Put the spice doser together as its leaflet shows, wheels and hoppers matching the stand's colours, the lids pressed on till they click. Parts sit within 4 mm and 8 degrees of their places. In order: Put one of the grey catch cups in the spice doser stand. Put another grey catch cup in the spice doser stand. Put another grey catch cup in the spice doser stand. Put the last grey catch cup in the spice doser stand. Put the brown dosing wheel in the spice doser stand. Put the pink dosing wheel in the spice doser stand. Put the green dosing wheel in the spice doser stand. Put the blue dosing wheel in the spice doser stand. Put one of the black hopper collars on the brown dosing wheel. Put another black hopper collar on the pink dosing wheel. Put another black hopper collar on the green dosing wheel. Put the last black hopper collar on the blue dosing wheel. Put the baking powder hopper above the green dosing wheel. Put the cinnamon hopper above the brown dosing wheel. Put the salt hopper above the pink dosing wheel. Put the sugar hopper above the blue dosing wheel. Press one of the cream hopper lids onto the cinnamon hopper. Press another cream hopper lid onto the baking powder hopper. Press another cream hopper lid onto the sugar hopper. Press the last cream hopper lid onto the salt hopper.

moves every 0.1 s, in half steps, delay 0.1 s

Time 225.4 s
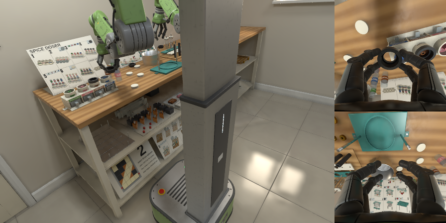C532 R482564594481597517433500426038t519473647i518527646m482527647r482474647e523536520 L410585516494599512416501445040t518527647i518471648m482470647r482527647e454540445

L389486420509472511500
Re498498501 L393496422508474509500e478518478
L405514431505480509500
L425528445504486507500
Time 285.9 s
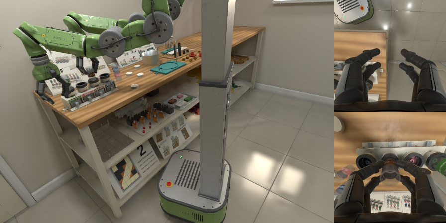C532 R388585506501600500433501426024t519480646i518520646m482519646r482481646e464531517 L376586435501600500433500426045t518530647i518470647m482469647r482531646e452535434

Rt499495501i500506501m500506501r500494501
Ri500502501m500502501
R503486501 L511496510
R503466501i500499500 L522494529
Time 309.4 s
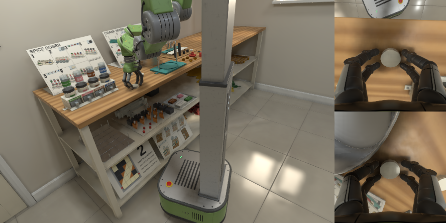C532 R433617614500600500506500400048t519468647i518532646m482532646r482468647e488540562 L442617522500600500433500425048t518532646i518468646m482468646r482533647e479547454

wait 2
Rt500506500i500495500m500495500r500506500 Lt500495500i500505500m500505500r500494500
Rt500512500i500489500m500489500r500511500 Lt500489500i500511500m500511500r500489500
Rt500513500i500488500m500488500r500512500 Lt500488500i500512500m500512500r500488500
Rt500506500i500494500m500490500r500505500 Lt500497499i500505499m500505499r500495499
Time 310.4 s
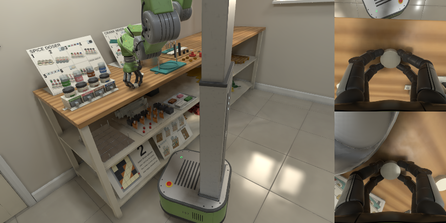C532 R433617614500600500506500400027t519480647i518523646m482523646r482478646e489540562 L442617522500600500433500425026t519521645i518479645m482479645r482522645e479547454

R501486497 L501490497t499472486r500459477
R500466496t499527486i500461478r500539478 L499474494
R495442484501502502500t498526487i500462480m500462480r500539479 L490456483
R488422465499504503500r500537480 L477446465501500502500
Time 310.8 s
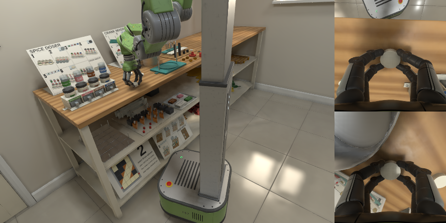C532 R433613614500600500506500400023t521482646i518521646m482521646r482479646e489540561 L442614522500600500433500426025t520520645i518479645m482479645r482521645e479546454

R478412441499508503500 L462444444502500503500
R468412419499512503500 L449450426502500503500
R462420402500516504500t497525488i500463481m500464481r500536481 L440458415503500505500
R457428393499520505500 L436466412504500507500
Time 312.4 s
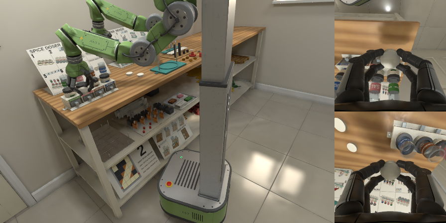C532 R400568531481597514445501417023t520482646i518521646m482521646r482479646e485535525 L392590456483597517433501426025t520521645i518479645m482479645r482521645e478546436

R457486386504520507500i501463481m501464481r501536481 L439482418504500507500
R462502402501516506500i501463481m501464481r501536481 L447484427
R474520429500510504500i502463481m502464481r502536481 L459488443500500504500
R486532462i502463481m502464481r502536481e490506483 L469488460500498504500
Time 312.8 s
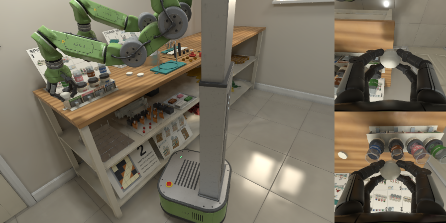C532 R391567509479596519434501425023t520482646i518521646m482521646r482479646e476532514 L380587440480596520433501426025t520521645i518479645m482479645r482521645e469545433

R497530488499500503500i502463481m502464481r502536481e501508495 L484492477
R504516500i502463481m502464481r502536481 L495494491i501540478m501539478r501460477
Ri502463481m502464481r502536481 Li501540478m501539478r501460477
Ri502463481m502464481r502536481 Li501540478m501539478r501460477
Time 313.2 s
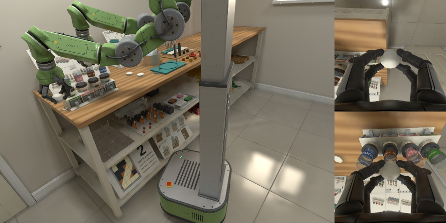C532 R389572505479596520433500426023t520482646i518521646m482521646r482479646e475533512 L376586436478596520433500425025t520521645i518479645m482479645r482521645e465544431

Ri502463481m502464481r502536481 Li501540478m501539478r501460477
Ri502463481m502464481r502536481 Li501540478m501539478r501460477
R501500502i502463481m502464481r502536481 Lt498472486i502540478m502539478r501460477
Ri502463480m502464481r502536481 L504496502i502540478m502539478r502460477
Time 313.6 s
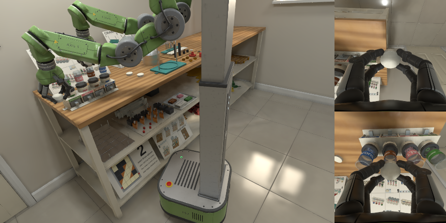C532 R389572505478596520433500426023t520482646i518521646m482521646r482479646e475533512 L376586435478596520434500425025t520521645i518479645m482479645r482521645e465544431

Ri502463480m502464481r502536481 L505496504i502540478m502539478r502460477
Ri502463480m502464481r502536481 Li502540478m502539478r502460477
Ri502463481m502463481r502536481 Li502540479m502539478r502460478
Ri502463481m502463481r502536481 Li502539479m502539478r502460478
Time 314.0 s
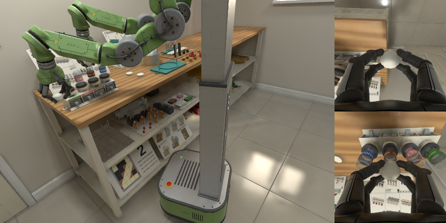C532 R389572505478596519433500426023t520482646i518521646m482521646r482479646e475533512 L376586436478596520434500425026t519521645i518479645m482479645r482521645e465544431

Ri502463480m502463481r502536481 Li502540479m502539478r502460478
R504506500i502463480m502463481r503536481 Li502540479m502539478r502460478
R507512500502500499500i503463480m503463481r503536481 Li502540479m502539478r502460478
R505512501i503463481m503463481r503536481 Li502540478m502539478r502460478
R502506503t497525488i503463481m503463481r503536481 Li502540478m502539478r502460478
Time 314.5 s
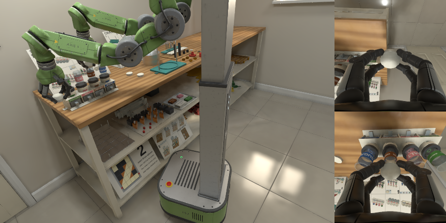C532 R390574505479596520433501426023t520482646i518521646m482521646r482479646e475534512 L376586436478596520434500425026t519521645i518479645m482479645r482521645e465544431

R497502507497500499500i503463480m503463481r503536481 Li502540478m502539478r502460478
R493500511495500496500i503463480m503463481r503536481 Li502540478m502539478r502460478
R491502512486500485500i503463480m503463481r503536481 Li502540478m502539478r502460478
R493504509477500477500i503463481m503463481r503536481 Li502540478m502539478r502460478
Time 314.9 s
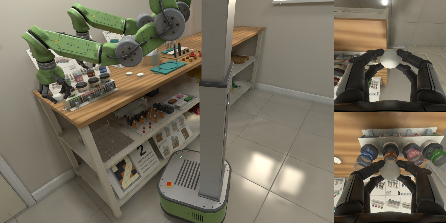C532 R388575507481597518433501426023t520482646i518521646m482521646r482479646e474533512 L376586436478596520434500425025t519521645i518479645m482479645r482521645e465544431

R498508504474500471500i503463481m503463481r503536481 Li502539478m502539478r502460478
R501510502476500475500i503463480m503463481r503536481 Li502539478m502539478r502460478
R504506500485500486500i503463480m503463481r503536481 Li502540478m502539478r502460478
R505500501i503463480m503463481r503536481 Li502540478m502539478r502460478
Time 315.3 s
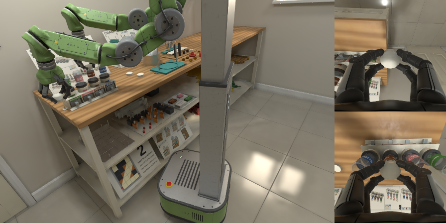C532 R388577507500600502433501426023t520482646i518521646m482521646r482479646e465526516 L376586436478596520434500425026t519521645i518479645m482479645r482521645e465544431

Ri503463480m503463480r503536481 Li502540478m502539478r502460478
R505496501500500500500i503463480m503463480r503536481 Li502539478m502539478r502460478
Ri503463480m503463480r503536481 Li502539478m502539478r502460478
R501500502i503463480m503463480r503537481 Li502540478m502539478r502460478
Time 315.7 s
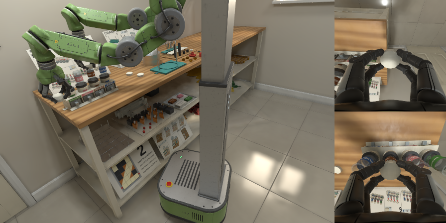C532 R388577506500600501433501426023t520482646i518521646m482521646r482479646e464526517 L376586436478596520434500425026t519521645i518479645m482479645r482521645e465544431

Ri503463480m503463480r503537481 Li502540478m502539478r502460478
Ri503463480m503463480r503537481 Li502540478m502539478r502460478
Ri503463480m503463480r503536481 Li502539478m502539478r502460478
R504504500i504463480m504463481r504536481 Li502539478m502539478r502460478
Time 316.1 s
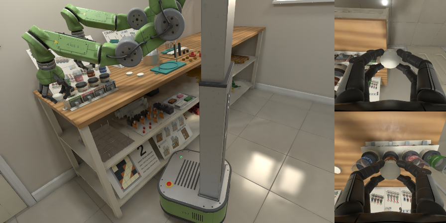C532 R388577507501600501433501426023t520482646i518521646m482521646r482479646e464525517 L376586436478596520434500425025t519521645i518479645m482479645r482521645e465544431

R506510499i504463480m504463480r504536481 Li502539478m502539478r502460478
R504516500i504463480m504463480r504536481 Li502540478m502539478r502460478
R505518501i504463480m504463480r504537481 Li502540478m502539478r502460478
R505518501i504463480m504463480r504537480 Li502539478m502539478r502460478
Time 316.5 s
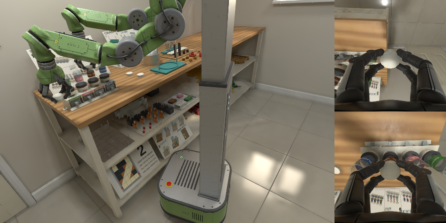C532 R388578506500600501433500426023t520482646i518521645m482521645r482479646e464526516 L377586436478596520434500425025t519521645i518479645m482479645r482521645e465544431

R505514501t497526487i504462479m504462479r504538479 Li502539478m502539478r502460478
R505498501i504462479m504462479r504538479 Li502539478m502539478r502460478
R505484501i504462479m504462479r504538479 Li502540478m502539478r502460478
R503480501i504462479m504462479r504538479 Li502540478m502539478r502460478
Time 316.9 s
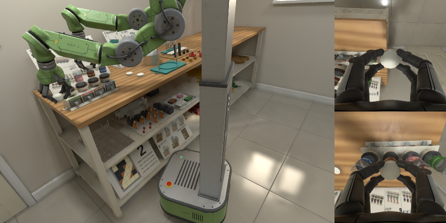C532 R388578506501600501433501426023t520482646i518521645m482521645r482479646e464526517 L376586436478596520434500425026t519521645i518479645m482479645r482521645e465544431

Ri504462479m504462479r504538479 Li502539478m502539478r502460478
Ri504462479m504462479r504538479 Li502539478m502539478r502460478
Ri504462479m504462479r504538479 Li502539478m502539478r502460478
Ri504462479m504462479r504538479 Li502539478m502539478r502460478
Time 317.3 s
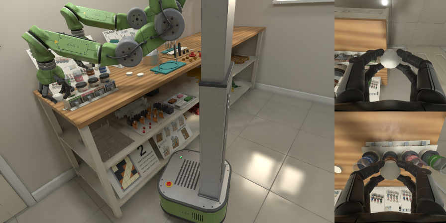C532 R388575506500600501433501426023t520482646i518521645m482521645r482479646e464525516 L376586436478596520434500425026t519521645i518479645m482479645r482521645e465544431

Ri504462479m504462479r504538479 Li502539478m502539478r502460478
R504504502i504462479m504462479r504538479 Li503539478m503539478r503460478
R504516502i504462479m504462479r504538479 Li503539478m503539478r503460478
R504518502i504462479m504462479r504538479 Li503539478m503539478r503460478
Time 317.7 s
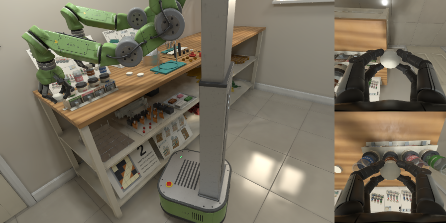C532 R388576506500600501433501426023t520482646i518521645m482521645r482479646e464525516 L376586436478596520434500425026t519521645i518479645m482479645r482521645e465544431

R503508501i504462479m504462479r504538479 Li503539478m503539478r503460478
Ri504462479m504462479r504538479 Li503539478m503539478r503460478
Ri504462479m504462479r504538479 Li503539478m503539478r503460478
Ri504462479m504462479r504538479 Li503539479m503539478r503460478
Rt499514495i503479492m503479492r503521492 Li503539479m503539478r503460478
Rt500501500i500499500m500499500r500501500 Li503540478m503539478r503460478
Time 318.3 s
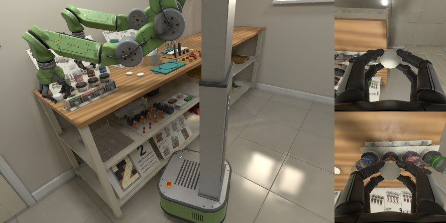C532 R388578506500600501433501426024t520481646i518521645m482521646r482479646e464526517 L376586436478596520434500425026t519521645i518479645m482479645r482521645e465544431

Rt500499500i500501500m500501500r500499500 Li503540478m503540478r503460478
Rt499499500i500501500m500501500r500499500 Li503539478m503539478r503460478
Rt499499500i500501500m500501500r500499500 Li503539478m503539478r503460478
Rt500498500i500502500m500502500r500499500 Li503539479m503539478r503460478
Rt499491500i500507500m500507500r500494500 Li503539479m503539478r503460478
Rt499490499i500509500m500509500r500492500 Li503539478m503539478r503460478
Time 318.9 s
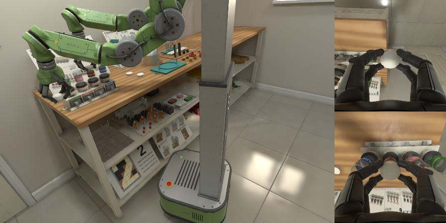C532 R388578506500600501433501426031t520477646i518525646m482525646r482475646e464526517 L376586436478596520434500425026t519521645i518479645m482479645r482521645e465544431

Rt499492500i500506501r500494501 Li503540478m503540478r503460478
Rt499498500i500501500m500501500r500498500 Li503539478m503539478r503460478
R505488501i500499500 L501494506i503539478m503539478r503460478
R507468503r500501500 L499490514i503539478m503539478r503460478
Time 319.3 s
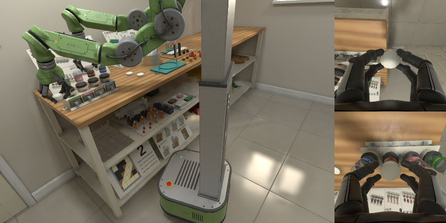C532 R388578506501600501433501426046t518469646i518531646m482532646r482469647e464527517 L376586436478596520434500425026t519521645i518479645m482479645r482521645e465544431

R517452518 L497482525i503539478m503539478r503460478
R539448542 L495476535i503539478m503539478r503460478
R565462566 L493470544i503539478m503539478r503460478
R584480585i500500501 L493466551i503539478m503540478r503460478
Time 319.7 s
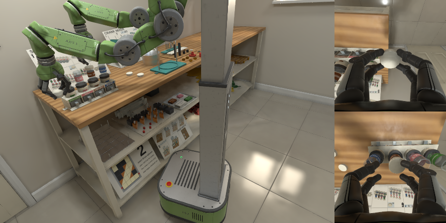C532 R393569512500600500433500426045t518469646i518531646m482530646r482470647e467525518 L375582441478596520434500425025t519521645i518479645m482479645r482521645e464543432

R592498596e577512540 L491464555i503539478m503540478r503460478e486492508
R595510600 L489462556i503539478m503539478r503460478
R592518599 L488464554i503539478m503539478r503460478
R592526596 L487464552i503539478m503540478r503460478
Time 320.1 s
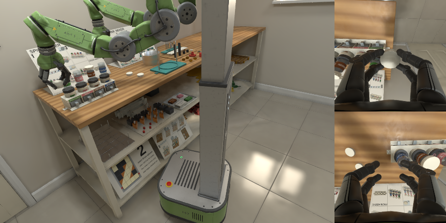C532 R411569531499600500433499426045t518469646i518531647m482530646r482470647e483528526 L372575452478596519434500425025t519521645i518479645m482479645r482521645e460540435

R590530595 L489464551i503539478m503540478r503460478
R590538593 L490466553i503539478m503540478r503460478
R587548590 L489468556i503539478m503540478r503460478
R585560587e562528510 L487470557i503539478m503540478r503460478e485490514
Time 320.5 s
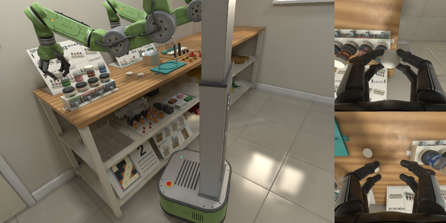C532 R428576550499600500433499426045t518469646i518531647m482530646r482470647e499534531 L369569463478596519434500425025t519521645i518479645m482479645r482521645e455536439

R576576580 L488478558500500500500i503539478m503540478r503460478e473478525
R566592568 L487492559i503539478m503540478r503460478e478476525
R551598551e523532500 L489506551i503539478m503539478r503460478e483488522
R533596532e515514498 L493524535i503539478m503539478r503460478e490508515
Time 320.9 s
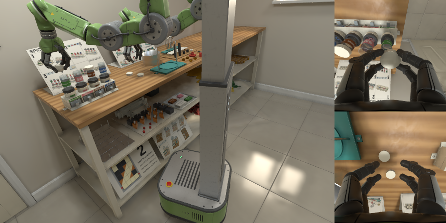C532 R442592565500600500433500426045t518469646i518531647m482530646r482470647e510541533 L366566475479596519434500425025t519520645i518479645m482479645r482521645e450531444

R519580516 L497528518i503539478m503539478r503460478
R510562506 L500528504i503539478m503539478r503460478
R504538500501500502500 L502518499i503539478m503539478r503460478
R502518499 L503508498i503539478m503539478r503460478
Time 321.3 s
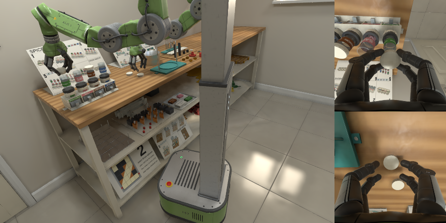C532 R446607569501600500433501426045t518469646i518531647m482530646r482470647e514544532 L365571478479596519434500425025t519520645i518479645m482479645r482521645e450533445

R502504499 Li503539478m503539478r503460478
Li503539478m503539478r503460478
Li504539478m503539478r504460478
R501504497t500498501i500502500m500502501r500498500 L501500502i504539478m504539478r504460478
R500518496 L497502507i504539478m504539478r504460478
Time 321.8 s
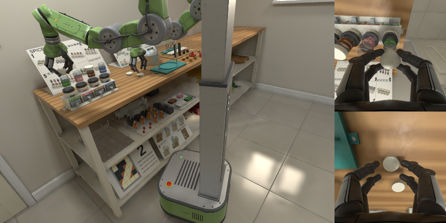C532 R446609568500600500433500426045t518469646i518531647m482530646r482470647e514546532 L365572478478596519434500425025t519520645i518479645m482479645r482521645e450534445

R501528495t500499500 L498506508499500498500i504539478m504539478r504460478
R502534496 L499508505i504539478m504539478r504460478
R501530497 L501510502i504539478m504539478r504460478
R502522499501500502500 L502508499i504539478m504539478r504460478
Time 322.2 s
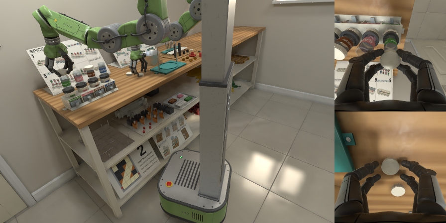C532 R445614568500600500433500426048t518468647i518532647m482532647r482468647e514547532 L365573480479596519434500425025t519520645i518479645m482479645r482521645e449534446

R502512499 L499504503i504539478m504539478r504460478
L494502506497500499500i504539478m504539478r504460478
L491502508492500491500i504539478m504539478r504460478
L491506508482500478500i504539478m504539478r504460478
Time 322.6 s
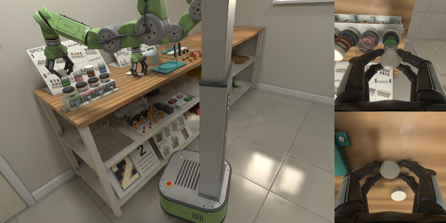C532 R445617568500600500433500426048t518468647i518532647m482532647r482468647e514549532 L364574480479596518434500425025t519520645i518479645m482479645r482521645e448534447

L495512508476500472500i504540478m504539478r504460478
L499516505475500473500i504539479m504540478r504460479
L503516501480500479500i504539479m504540478r504460479
Li504539479m504540478r504460479
